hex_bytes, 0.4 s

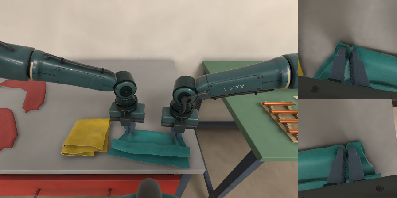R 96 441 303, -1 100 1, 99 1 -11, 6. L -69 441 327, 0 100 0, 100 0 -10, 9. Base. Head 0 41. Camera 635, 0 66 75, 100 0 0

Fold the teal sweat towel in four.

80D7E157C7E0654771F2D7B57E55717D96517ADF5A800800800800800
